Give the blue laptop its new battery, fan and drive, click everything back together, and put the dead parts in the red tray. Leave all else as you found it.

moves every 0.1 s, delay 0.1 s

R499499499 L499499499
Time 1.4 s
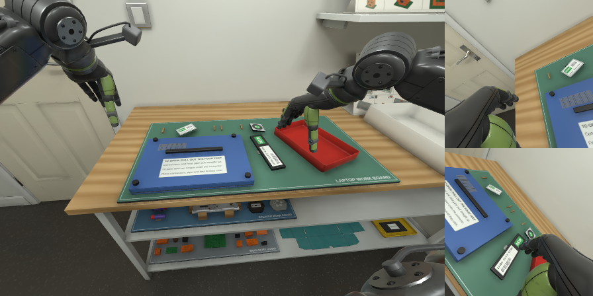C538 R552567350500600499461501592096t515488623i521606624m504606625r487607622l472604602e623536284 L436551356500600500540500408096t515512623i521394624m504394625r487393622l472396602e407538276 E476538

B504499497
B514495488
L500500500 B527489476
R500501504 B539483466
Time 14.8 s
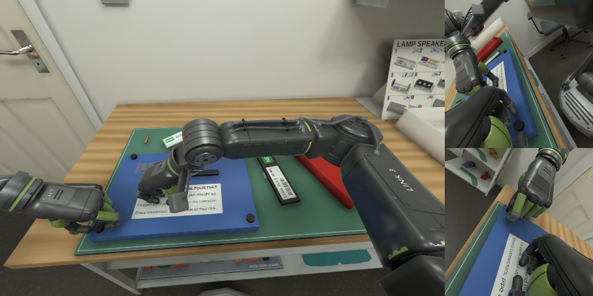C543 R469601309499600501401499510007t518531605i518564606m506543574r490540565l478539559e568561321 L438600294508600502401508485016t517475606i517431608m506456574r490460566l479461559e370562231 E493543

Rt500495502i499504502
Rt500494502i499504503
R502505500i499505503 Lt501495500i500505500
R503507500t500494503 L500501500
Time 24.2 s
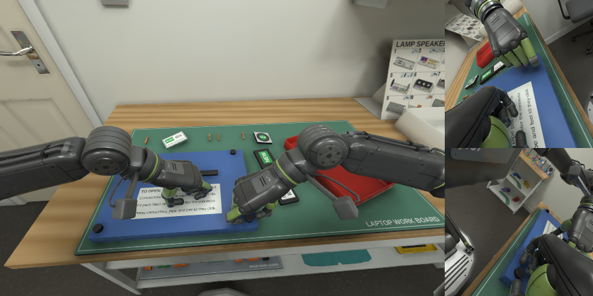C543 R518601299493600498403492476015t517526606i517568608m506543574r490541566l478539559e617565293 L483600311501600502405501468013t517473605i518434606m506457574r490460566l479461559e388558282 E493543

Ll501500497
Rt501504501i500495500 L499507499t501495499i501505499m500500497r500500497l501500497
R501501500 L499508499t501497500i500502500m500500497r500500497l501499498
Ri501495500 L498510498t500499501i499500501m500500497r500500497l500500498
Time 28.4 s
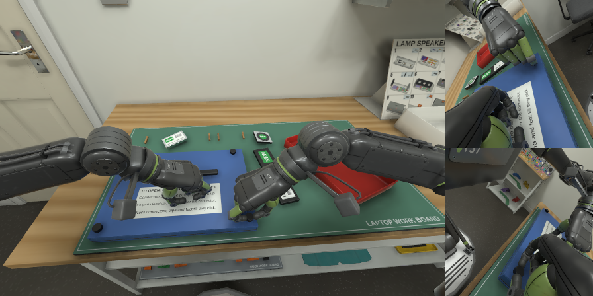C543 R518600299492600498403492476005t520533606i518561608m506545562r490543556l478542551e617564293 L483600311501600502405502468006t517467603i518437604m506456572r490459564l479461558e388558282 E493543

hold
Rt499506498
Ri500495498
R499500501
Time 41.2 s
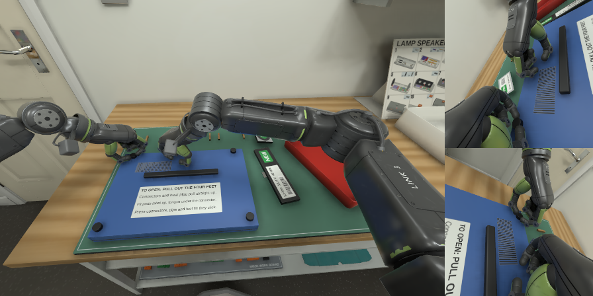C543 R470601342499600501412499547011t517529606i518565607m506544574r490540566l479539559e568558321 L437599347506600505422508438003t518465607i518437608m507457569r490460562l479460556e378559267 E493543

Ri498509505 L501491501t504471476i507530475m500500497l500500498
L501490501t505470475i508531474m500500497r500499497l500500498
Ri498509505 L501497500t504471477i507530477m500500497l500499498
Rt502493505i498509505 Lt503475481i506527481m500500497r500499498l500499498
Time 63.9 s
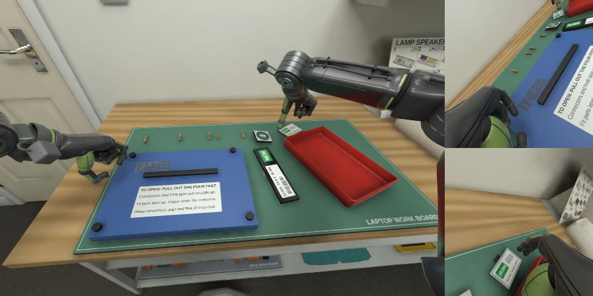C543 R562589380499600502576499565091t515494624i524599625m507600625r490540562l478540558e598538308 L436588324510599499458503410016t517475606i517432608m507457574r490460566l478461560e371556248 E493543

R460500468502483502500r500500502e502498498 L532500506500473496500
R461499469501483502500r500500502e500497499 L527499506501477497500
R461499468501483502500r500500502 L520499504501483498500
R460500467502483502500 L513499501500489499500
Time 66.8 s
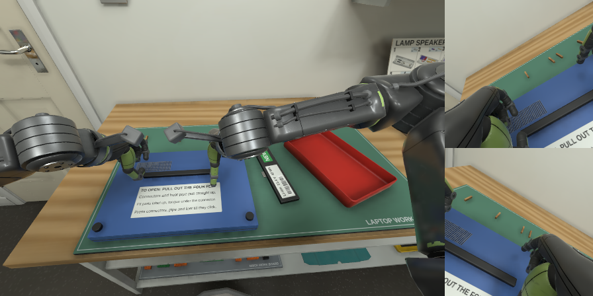C543 R497589331483598504493495600072t515488623i515606623m506543575r490540566l478539559e584535314 L454588329517598507506506400016t517475606i517432608m507457574r490460566l478461560e379556268 E493543

R501506499t500511501i500482498 L501506499
R501510499t500513501i500485496 L500510499
R501511499t501511497i501487484 L500511499
R500509499t500511490i501489485 L501509499
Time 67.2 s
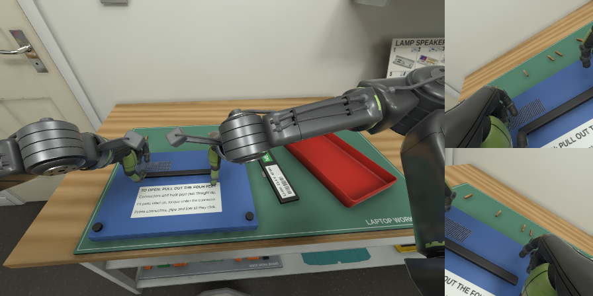C543 R498592331483598504494495600052t515499624i515588622m506544575r490540566l478539559e584537314 L454591329517598507506506400016t517475606i517432608m507457574r490460566l478461560e379558268 E493543

R500505499t501513483i501490489 L501504499
R501501499t500509486i501490497
Rt501511491i501495499
Rt501511497i501495500
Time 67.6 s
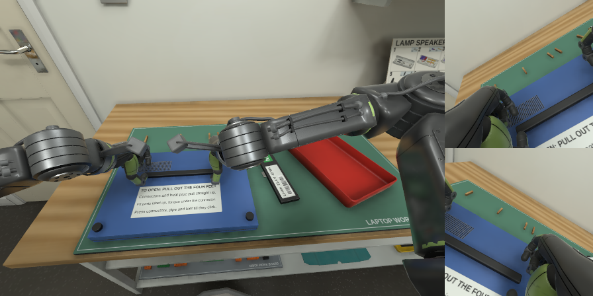C543 R497595331483598504493495600031t516513612i516575608m506544575r490540566l478539559e584538315 L454593329517598507506506400016t517475606i517432608m507457574r490460566l478461560e379559267 E493543

Rt500501499i500498499m500500499l501500500
Rt500501499i501495499m500500497r500500498l501500499
Rt500501500i500499500m501500500r500500501l501500501
Rm500500501r500500501
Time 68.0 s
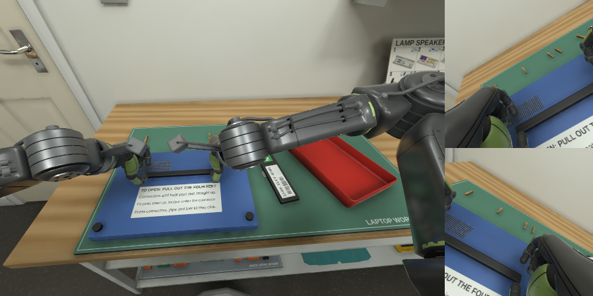C543 R498595331483598504493495600021t516521606i517568607m506544573r490540566l479540559e584538315 L454593329517598507506506400016t517475606i517432608m507457574r490460566l478461560e379559267 E493543

Rr500500501 L501499499
L500503500e501497500
Rt500502500i500498500l500500499 L500509500500499501500
R501503500t501505499i501495499m500500498r500500497l500500498 L500511500
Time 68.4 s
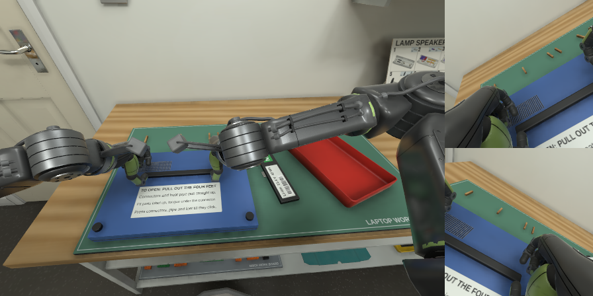C543 R498595331483598504493495600018t517523607i517568607m506544574r490540566l479539560e584538315 L454594329517598507506506400016t517475606i517432608m507457574r490460566l478461560e379559267 E493543

R502509500t501501500i500501500m501500500r500500499l500499500 L502510500
R502511501m500500501r500500501 L502506500501500500500
R501511500i499503501m500500501l500500501
R500507499r500500501e499502501
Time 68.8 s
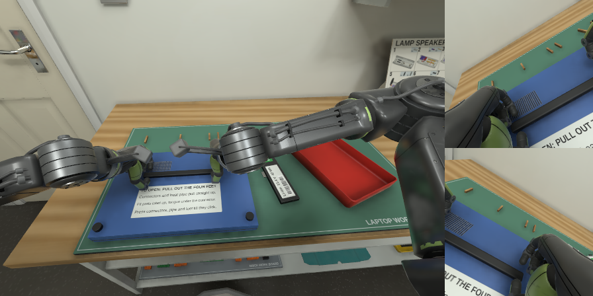C543 R498598332483598504493495600015t517526606i517568607m507544574r490540565l479539559e584540315 L454599329516598507507506400015t517475606i517432608m507457574r490460566l478461560e379560268 E493543

Re498498500
hold
Rt499500500 Lt499500500
Rt500502500i501497500 Lt499498500i500502500
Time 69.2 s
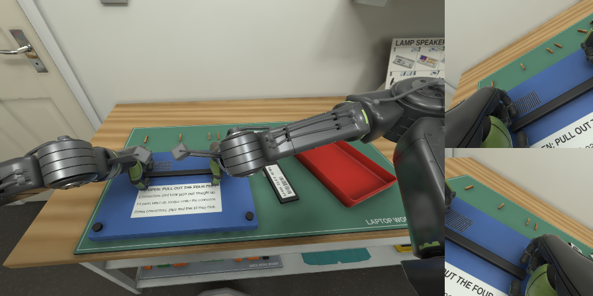C543 R498600332483598504493495600016t517525606i517569608m506544574r490540566l479539560e584541316 L454599329516598508507507400015t517475606i517432608m507457574r490460566l478461560e379560268 E493543

Rt500505500i501495500 L501500499t500495500i500505500
Ri500495500 Li501505500
Ri500495500 Li501505500
Rt500502500i500495500 Li500505500
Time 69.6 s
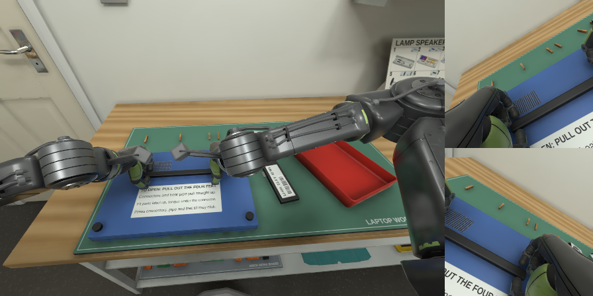C543 R498600332483598504493495600010t517529606i518564608m506544574r490540566l479539560e584541316 L454599329516598508507507400009t517471606i518436608m507457574r490460566l478461560e379560268 E493543

Ri501495500 Lt500498500i500505500
Rt500502500i501495500 Lt500498500i500505500
Rt500499500i501495500 Lt500497501i500499500
Rt500502499i500497498r500500499 Lt501498499i501503498
Rt501507497i501493495m500500497r500500497l500500498 Lt501494497i502507496m500500498r500500497l500499498
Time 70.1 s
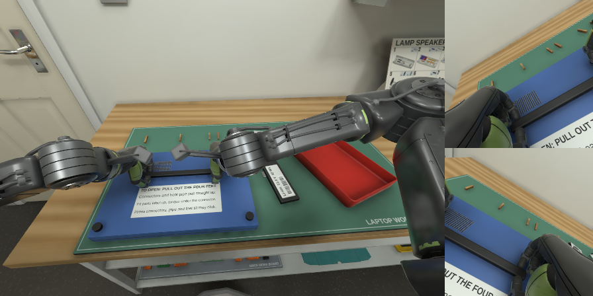C543 R498600332483598504493495600006t517530606i519558609m506544574r490540566l479539560e584541316 L454599329516598508507507400005t517468606i518440608m507457574r490460566l478461560e379560268 E493543

Rt501512495i502490493l501500497 Lt501490495i502512494m500500497l501500497
Ri502489493m500500497r500500497 Lt501489495i502512494m500500497r500500497l501499497
Rt501512494i502487493m500500497r500500497l501501497 Lt501488494i502513493m500500497r500500497l501499498
Rm500500497r500500497 Lm500500497r500500497l501500498
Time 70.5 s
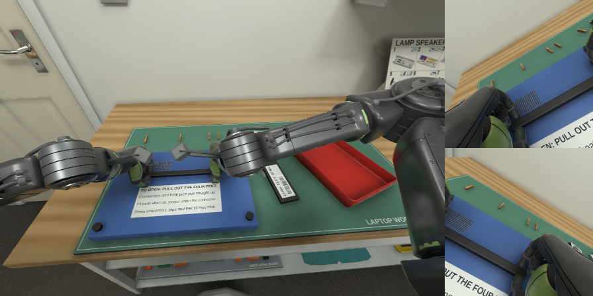C543 R498600332483598504493495600004t517532606i518559608m506544571r490540563l479539557e584541316 L454599329516598508507507400004t518467606i519441608m507457571r490460563l479460557e379561268 E493543

Rm500500497r500500497l500500498 Lm500500497r500500497l500500498
Rm500500497r500500497l500500498 Lm500500497r500500497l500500498
hold
Rm500500497r500501497l500501498 Lm500500497r500499497l500499498
hold
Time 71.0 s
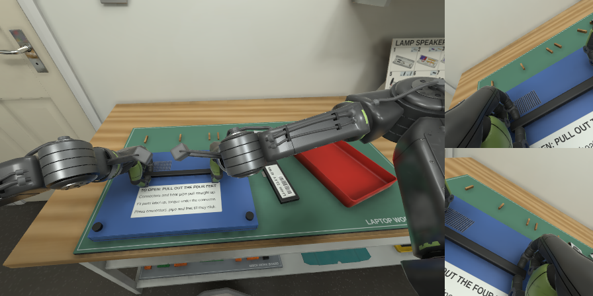C543 R498600332483598504493495600004t517532607i518559609m506544566r490540559l479540554e584541316 L454599329516598508507507400004t517467606i518441608m507457567r490460559l479460554e379561268 E493543

R500496500 L500496500
R500492500m500501498r500501499l500501499 L500491500m500499498r500499499l500499498
R501485500 L501485500
R501481499 L501480499500500500500
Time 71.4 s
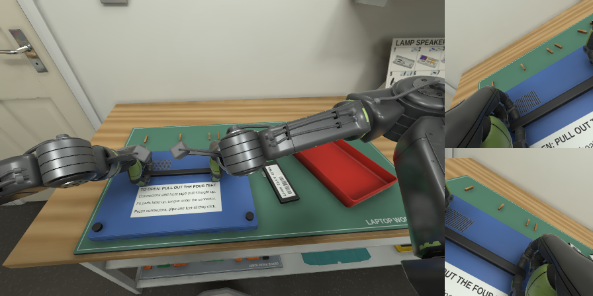C543 R498599332483598504493495600004t517532607i518559609m506544564r490541557l478541552e584540315 L454597329516598508507506400004t517467607i518441608m507456564r490459557l478459552e379560268 E493543

R501482499r499501499l500500499 L501481499m500499499r499499499
R501486499 L501485499
R501491499 L501491499
hold
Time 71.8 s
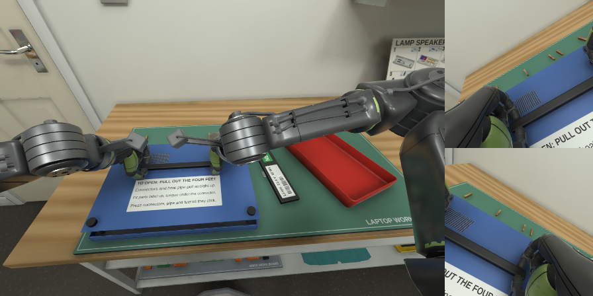C543 R498592332483598504493495600004t517532607i518559609m506545563r490542556l478542551e584537314 L454590329516598508507506400005t518467607i518441608m507455562r490458556l478458551e379557268 E493543

hold
R500499508 L500499508
R500499517 L500499517
R500499527e502500499 L500499527
